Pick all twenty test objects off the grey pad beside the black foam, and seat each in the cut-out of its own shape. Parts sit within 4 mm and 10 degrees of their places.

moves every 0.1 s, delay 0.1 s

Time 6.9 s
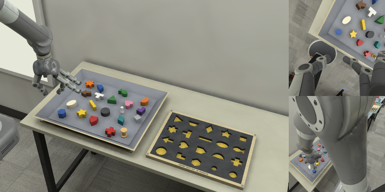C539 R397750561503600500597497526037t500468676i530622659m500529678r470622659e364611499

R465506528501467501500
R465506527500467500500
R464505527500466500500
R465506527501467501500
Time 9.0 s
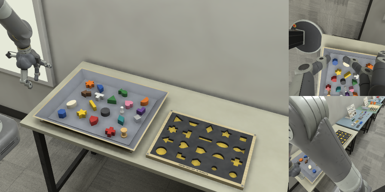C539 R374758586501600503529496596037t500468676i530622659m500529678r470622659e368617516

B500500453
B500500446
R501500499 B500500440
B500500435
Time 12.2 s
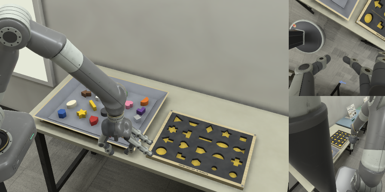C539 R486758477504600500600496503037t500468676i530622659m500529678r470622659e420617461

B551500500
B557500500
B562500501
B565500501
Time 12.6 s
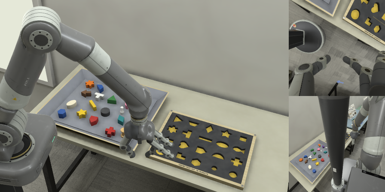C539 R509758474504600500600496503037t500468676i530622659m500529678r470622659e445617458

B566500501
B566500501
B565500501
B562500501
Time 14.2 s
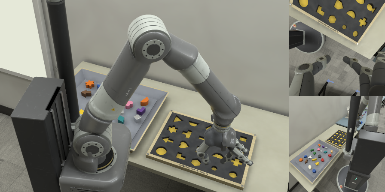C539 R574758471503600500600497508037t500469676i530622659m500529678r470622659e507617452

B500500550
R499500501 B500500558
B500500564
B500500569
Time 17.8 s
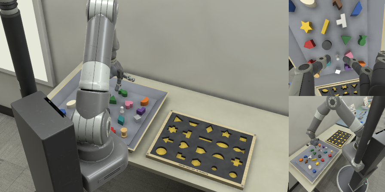C539 R461776596503600502562497579037t500469676i530622659m500529678r470622659e464637527

R450516534
R451516533
R453515532
R459513527
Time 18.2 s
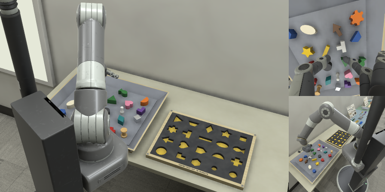C539 R439783611503600502562497578037t500469676i530622659m500529678r470622659e452651538

R467512522
R479510514
R490508507501499501500
R496505503
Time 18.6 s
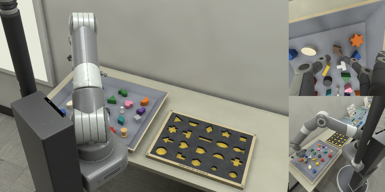C539 R426789620503600502562497579037t500469676i530622659m500529678r470622659e446661543

R499503501
hold
hold
hold
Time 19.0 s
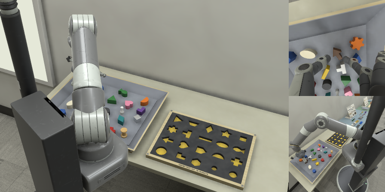C539 R426790621502600502561497579037t500469676i530622659m500529678r470622659e446661543

hold
R500503499
R500508499
R500516500
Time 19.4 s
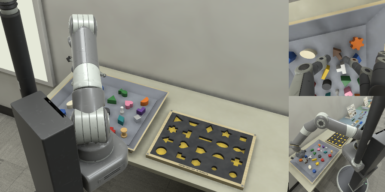C539 R426791620502600503561497579037t500469676i530622659m500529678r470622659e446662543

R500521500t500504500i500502498m500497500r500502498
R500518500t500505500m500496500
R501512500t500505500
Rt500505500i500503497m500496500r500503497
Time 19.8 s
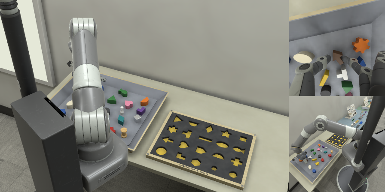C539 R426799621502600502561497579031t500472676i530621660m500526678r470621660e445667546

R500501500t500505500m500496500
Rt500505500m500496500
Rt500501500m500501500
R500498500t500502499i500503497m500496499r500503497
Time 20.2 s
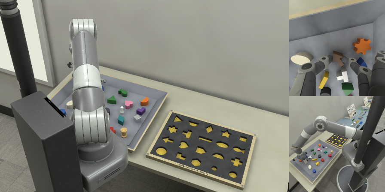C539 R426799621502600503561497579025t500476676i530621661m500524678r470621661e445667546

R500494500t500504498i500499501m500493497r500499501
R501486499i500495504r500495504
R502478499t500504499i500494505m500492498r500494505
R505474496500501500500i500494504m500493499r500494504
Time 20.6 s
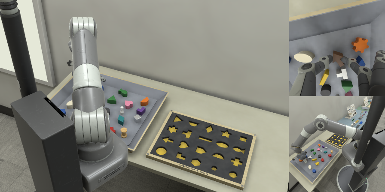C539 R426794620502600503561496579023t500476675i530616664m500523677r470616664e446663544

R510475492i500495503r500495503
R522482485500502500500i500496503r500496503
R533489478500504500500i500493504r500493504
R542495471499505500500
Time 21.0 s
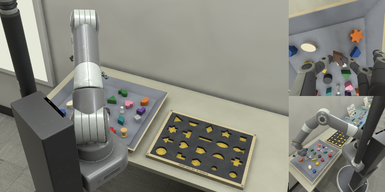C539 R435786614502600503564496577023t500476676i530611668m500522678r470611668e451652538

R547499466499504500500i500497502r500497502
R550500465500504500500i500496502r500496502
R551499465500505500500
R550500464499506500500
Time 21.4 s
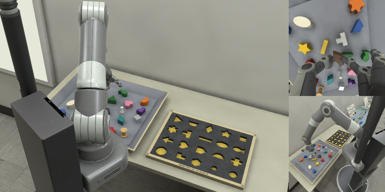C539 R456785598502600504569496572023t500476676i530604672m500522678r470604672e462641531

R550500464499506500500i500497501r500497501
R550500465499505500500
R551500464499505500500
R551500464499505500500
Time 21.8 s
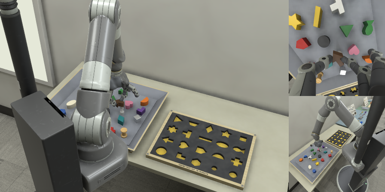C539 R479785581502600503575496566023t500476676i530601673m500522678r470601673e473634523

R551500464499505499500e529490483
R550500465500505499500e529491482
R550500464500505500500e527493482
R550499464499505500500
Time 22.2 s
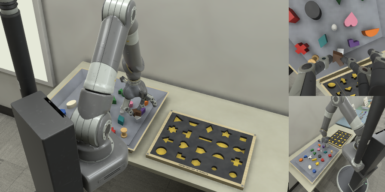C539 R501785564503600503580496560023t500476676i530601673m500522678r470601673e485630515

R550500464499505500500
R550500465499505500500
R548501466500505500500
R543504470500505500500
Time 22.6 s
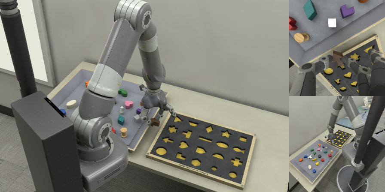C539 R523785548503600502584497554023t500476676i530601673m500522678r470601673e498629506

R535507475499504499500
R524512483499503499500
R514516490
R507517495
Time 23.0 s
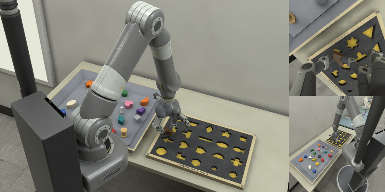C539 R534791539503600501587497550023t500476676i530601673m500522678r470601673e506632504

R502515499
R500510500
R500504500
R500501500
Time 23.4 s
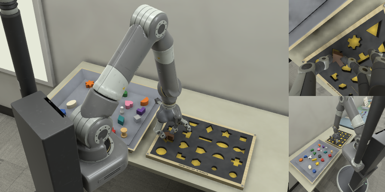C539 R534795539503600501587497550023t500476676i530601673m500522678r470601673e508636507

hold
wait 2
R500500500501500500500
hold
hold
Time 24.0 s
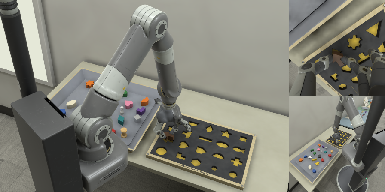C539 R534796539503600502587496550023t500476676i530601673m500522678r470601673e508636507

R499501500500499500500
R498503499500498500500
R499506499
R500507500500499500500
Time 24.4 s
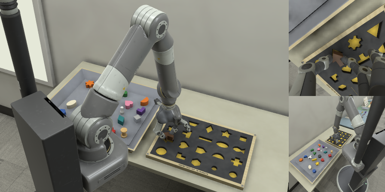C539 R534797539503600502586496551023t500476676i530601673m500522678r470601673e509636507

R500506500
R500506500
R500504500
R500502500
